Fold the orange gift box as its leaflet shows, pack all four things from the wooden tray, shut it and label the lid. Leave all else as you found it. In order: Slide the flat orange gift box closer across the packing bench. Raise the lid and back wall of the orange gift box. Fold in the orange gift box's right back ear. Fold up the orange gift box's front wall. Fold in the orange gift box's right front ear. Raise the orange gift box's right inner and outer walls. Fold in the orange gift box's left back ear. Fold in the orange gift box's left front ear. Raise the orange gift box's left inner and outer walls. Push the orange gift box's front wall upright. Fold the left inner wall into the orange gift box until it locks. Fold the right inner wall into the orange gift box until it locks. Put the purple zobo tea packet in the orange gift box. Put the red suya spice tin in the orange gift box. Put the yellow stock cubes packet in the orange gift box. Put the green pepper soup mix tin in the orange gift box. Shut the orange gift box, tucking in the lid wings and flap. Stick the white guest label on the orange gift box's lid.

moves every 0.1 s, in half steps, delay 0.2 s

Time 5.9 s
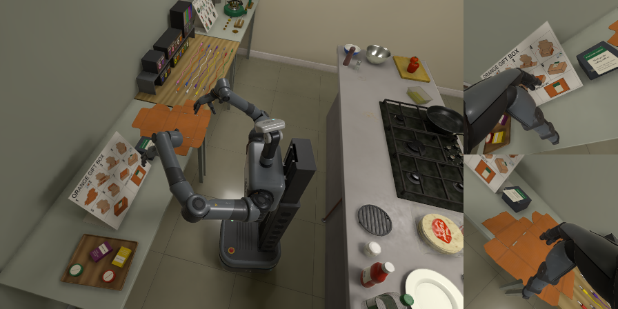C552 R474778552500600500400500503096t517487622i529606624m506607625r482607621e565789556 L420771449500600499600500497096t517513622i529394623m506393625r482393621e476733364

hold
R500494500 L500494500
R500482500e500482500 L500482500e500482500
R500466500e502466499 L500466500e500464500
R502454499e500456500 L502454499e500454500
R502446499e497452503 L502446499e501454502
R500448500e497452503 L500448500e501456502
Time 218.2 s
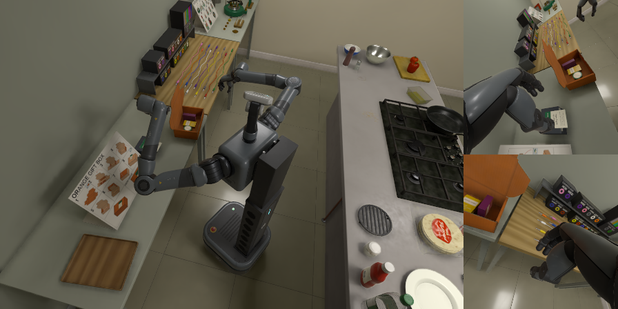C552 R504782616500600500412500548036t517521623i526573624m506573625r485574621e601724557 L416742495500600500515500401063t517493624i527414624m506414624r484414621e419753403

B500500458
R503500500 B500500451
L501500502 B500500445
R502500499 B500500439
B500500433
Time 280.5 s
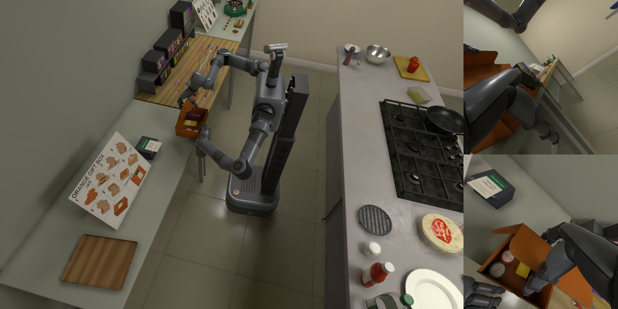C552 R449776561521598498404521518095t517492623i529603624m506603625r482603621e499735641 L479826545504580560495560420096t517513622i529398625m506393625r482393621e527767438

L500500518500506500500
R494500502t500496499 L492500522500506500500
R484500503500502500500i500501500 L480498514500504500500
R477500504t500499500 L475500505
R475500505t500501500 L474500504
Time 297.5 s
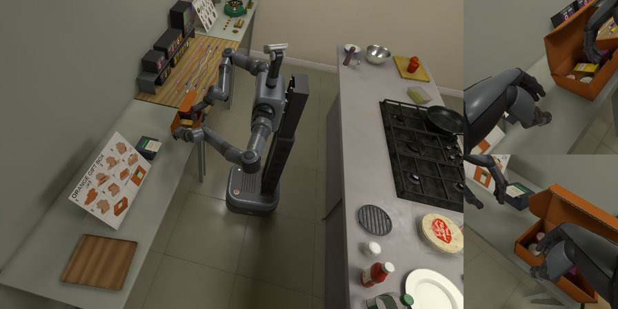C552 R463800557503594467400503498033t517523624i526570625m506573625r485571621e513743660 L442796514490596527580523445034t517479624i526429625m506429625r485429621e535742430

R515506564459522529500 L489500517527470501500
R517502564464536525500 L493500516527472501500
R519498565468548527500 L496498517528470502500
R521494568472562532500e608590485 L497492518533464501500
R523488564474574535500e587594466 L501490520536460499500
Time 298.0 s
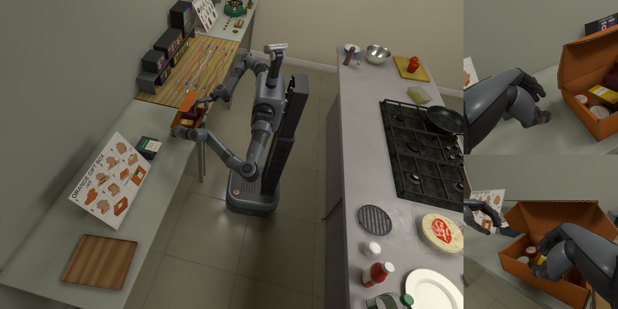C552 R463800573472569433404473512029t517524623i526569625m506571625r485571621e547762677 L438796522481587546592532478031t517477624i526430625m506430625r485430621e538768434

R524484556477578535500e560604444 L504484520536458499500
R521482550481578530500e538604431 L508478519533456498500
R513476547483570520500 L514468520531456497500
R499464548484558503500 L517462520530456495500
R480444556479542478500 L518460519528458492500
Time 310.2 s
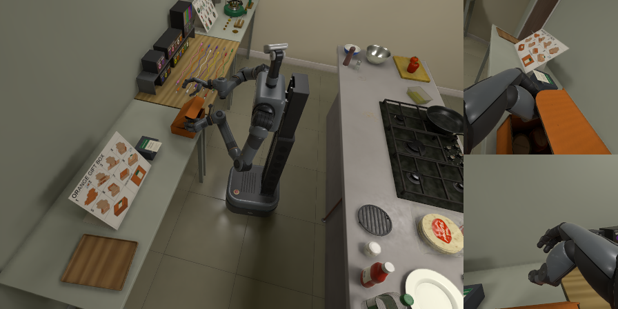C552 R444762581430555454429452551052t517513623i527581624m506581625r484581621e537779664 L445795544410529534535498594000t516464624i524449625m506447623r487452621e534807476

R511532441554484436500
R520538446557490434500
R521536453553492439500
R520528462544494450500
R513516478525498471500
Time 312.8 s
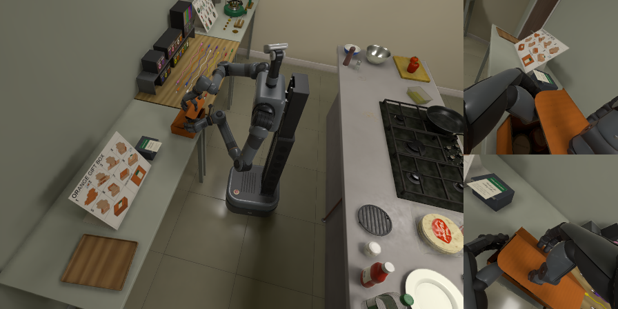C552 R450781561510599497402511517052t517512624i527581624m506581625r484581621e502757641 L445795544411529534535498594011t516469624i524442625m506441623r487446620e534806476

Lt500517500i502481500m500485501r498482500
Rt500500499 Lt500518500i502480500m500483501r498480500
Lt500518500i502481500m500482501r498483501
Lt501517499i502483500m500480500r498481500
Lt501518496i501487499m500480499r498480499
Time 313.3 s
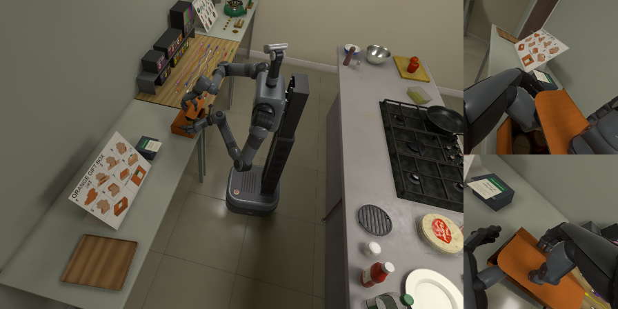C552 R450781561510599497402511517052t517513624i527581624m506581625r484581621e502757641 L445795543411529534535498594064t517495624i527413625m506416625r484416622e534806476

Lt500510497i501491498
Lt500507498
hold
Lt500500501
Lt500497501
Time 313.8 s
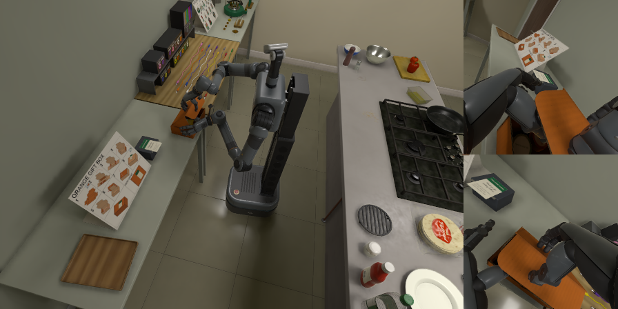C552 R450781561510599497402510517052t517512623i527581624m506581625r484581621e502757641 L445795543411529534535498594096t517516621i529395624m506393625r482393621e534806476

hold
Lt500498501
Rt499500501
hold
L503500497
L521504490
L538508483
L543508477
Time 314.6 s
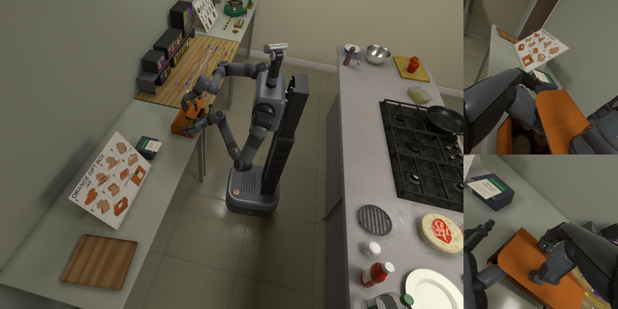C552 R450781561510599497402510517052t517513624i527581624m506581625r484581621e502757641 L445795543411529534535498594096t517513622i529394624m506393625r482393621e535806476

L538508471
Rt500499499 L523508459
Rt500500499 L509506448499502498500e549490461
L494502450492508494500e540486461
L485498460484514490500
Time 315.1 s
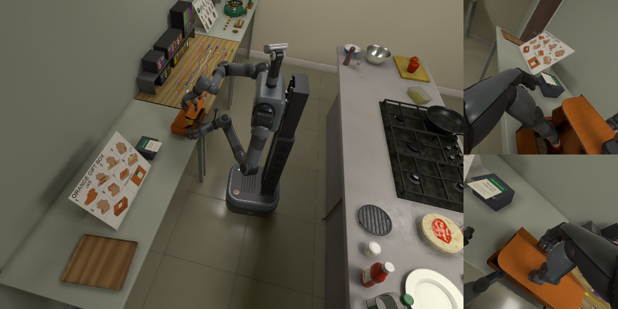C552 R451781561510599497402511517052t516513624i527581624m506581625r484581621e502757641 L454797536411529534535497594096t517512622i529394624m506393625r482393621e544805468

L469496479472524482500
L454496495461532473500
L443492504450542466500e428454461
L436492507443550464500e410438458
L434494509444558468500e414426457
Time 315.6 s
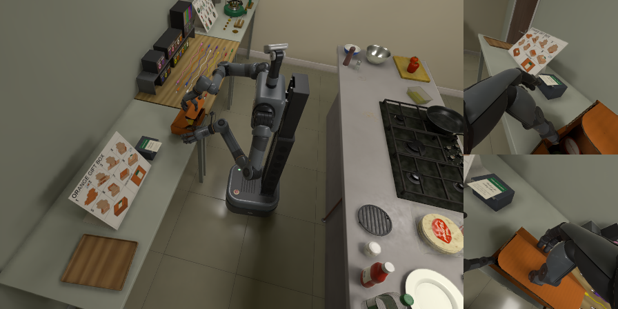C552 R451781561510599497402510517052t516513623i527581624m506581625r484581621e502757641 L448798528423548541552510585096t517512622i529394624m506393625r482393621e545799457

L435498510448564473500e424416460
L440500509455570478500e435408461
L442502509460576481500e442406468
L445508512466580487500e445410481
L449512517471580493500
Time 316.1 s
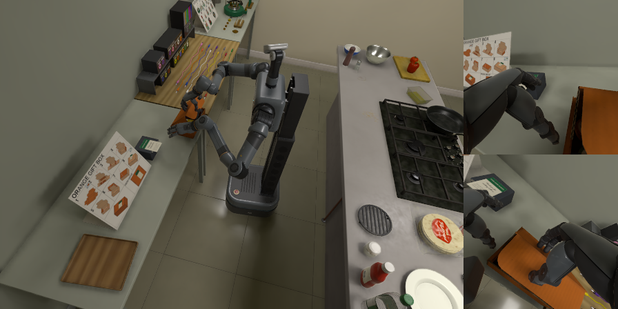C552 R450781561510599497402510517052t516513623i527581624m506581625r484581621e502757641 L433799531465585539591522534096t517512622i529394624m506393625r482393621e523778446

L454514523477580498500
L458516528481580503500
L463520531485576507500
L467522533491572511500
L473526536493572514500
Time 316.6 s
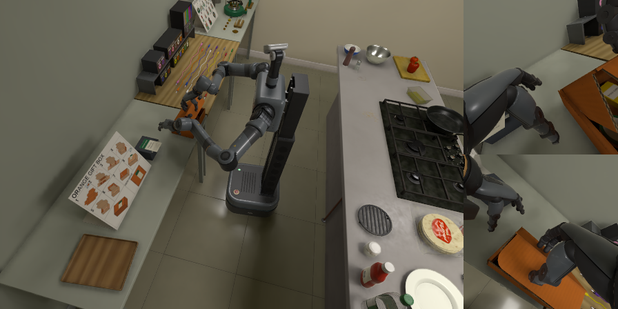C552 R450781561510599497402510517052t516513623i527581624m506581625r484581621e502757641 L421803536496596528588516456096t517512622i529394624m506393625r482393621e508758446

L478528539493574516500
L485528541496574519500
L488524539497568518500
L494522534497554515500
L506516532499536511500
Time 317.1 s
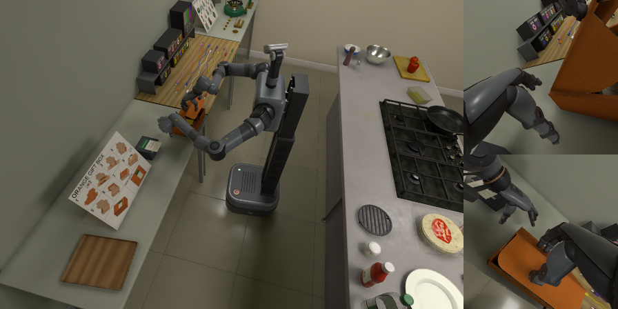C552 R450781561510599497402510517052t516513623i527581624m506581625r484581621e502757641 L414810545500598522538520410096t517512622i529394624m506393625r482393621e494759462

L519512531498520507500
L526510531
L526508528
L514504514500500500500
hold
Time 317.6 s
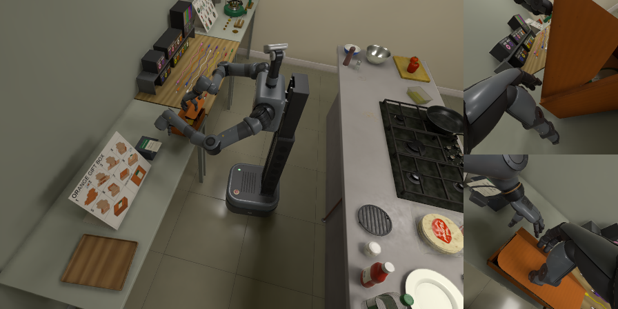C552 R450781561510599497402510517052t516513623i527581624m506581625r484581621e502757641 L416814555498598521507521402096t517512622i529394624m506393625r482393621e489763472

L500500500
hold
R502502499501500504500 L503500500
R502510499504500515500 L507498496
R503516500507500520500 L509498495
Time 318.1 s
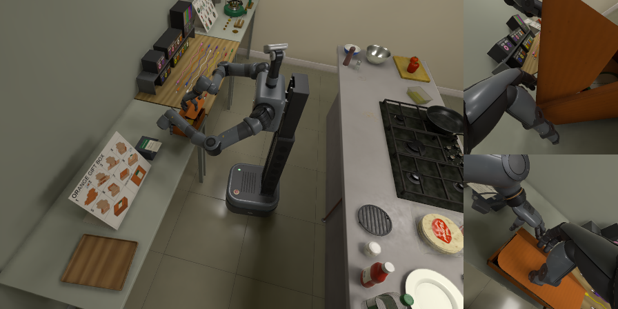C552 R450781561510599497402510517052t516513623i527581624m506581625r484581621e502757641 L418815556498598521507521402096t517512622i529394624m506393625r482393621e490763471

R503518500507500523500t501500501 L506500498
R503520500505500522500
R502522499506500519500
R502524499506500516500
R502524499504500515500 L502500499
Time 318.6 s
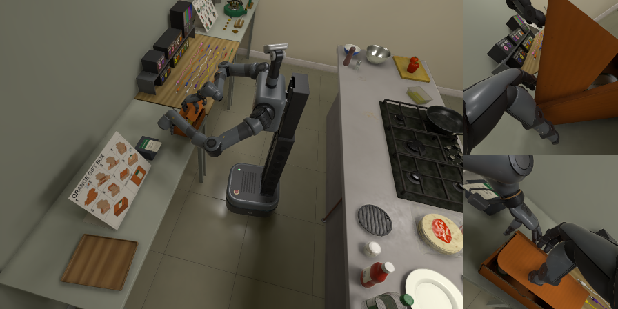C552 R450785561491600502402491517053t517511624i527581624m506581625r484581621e503758643 L420815556498598521507521402096t517512622i529394623m506393625r482393621e490763470

R501524502504500515500
R501524502503500513500t501502500
R500526500502500509500t500503499
R500526500502500506500t500503499e502504499
R500524500t500503499e500502497
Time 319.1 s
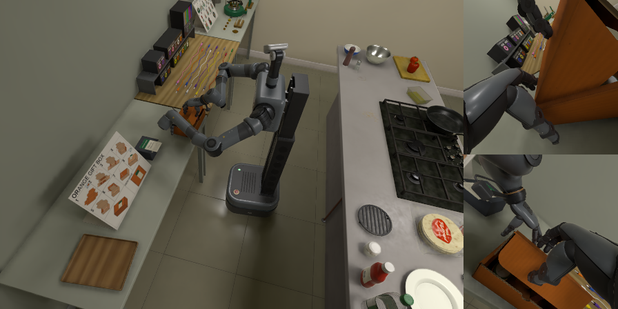C552 R451791561478597506404478517054t517511624i527581624m506581625r484581621e504761643 L420815556498598521507521402096t517512622i529394623m506393625r482393621e490763470

hold
Rt501503500
hold
Rt501504501
R497506503500500503500
R497514503502502509500i500500501
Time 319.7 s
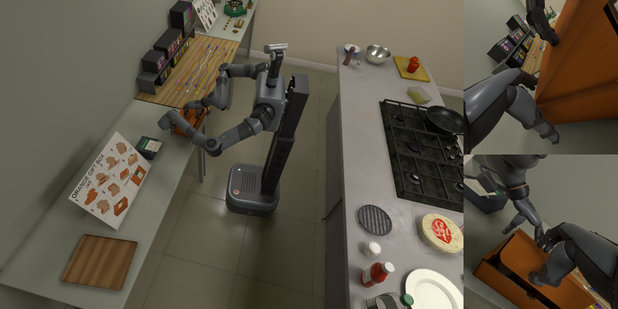C552 R451794561477597507404476516053t517511623i527581624m506581625r484581621e505762643 L420815556498598521507521402096t517512622i529394623m506393625r482393621e490763470

R498520501505502512500t500505500
R501520502504500515500
R503520500506500516500
R506520500504500517500i500500499
R506518500504500515500
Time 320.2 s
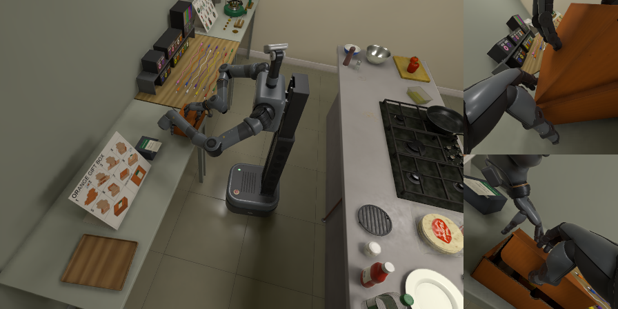C552 R451798561467594509407466516052t517512624i527581625m506581625r484581621e505763643 L420815556498598521507521402096t517512622i529394623m506393625r482393621e490763470

R501512502
Ri500499500
hold
hold
R502504499499500496500t500498500i500503500m500505500r500504500
R505508496497500490500t500491500i501510500m500512499r499510500
